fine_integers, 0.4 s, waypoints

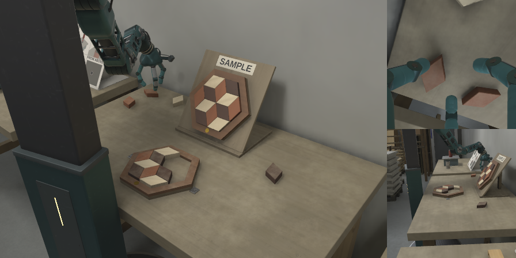R 580 154 73, -1 0 -100, -95 30 1, 66, tips 0 -42 153, 36 21 152, -35 20 152. Base. Camera -704 -698 747, 76 40 -51, 44 -90 -4
58023,15386,7265,18522,-25198,-86,6622,0,-4177,15256,3591,2073,15228,-3550,2049,15200,0,0,0

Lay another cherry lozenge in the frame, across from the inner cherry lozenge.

61734,18980,4604,19807,-24405,-15,6606,0,-4191,15257,3599,2105,15228,-3556,2080,15199,-2,0,-1
